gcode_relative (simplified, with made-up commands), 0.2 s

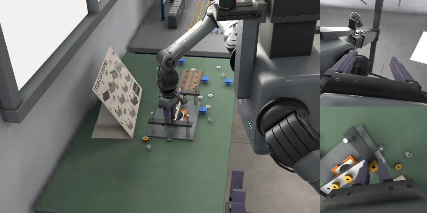R 277 -514 98, 0 0 -100, 64 77 0, 25. L 175 293 479, -10 -30 95, 20 93 32, 94. Base. Camera 378 993 1191, -3 -83 -56, -100 7 -4

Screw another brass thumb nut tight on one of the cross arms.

T1 G91 G1 X0.4 Y-0.3 Z0.0 A0.0 B0.0 C-7.4 S40.3
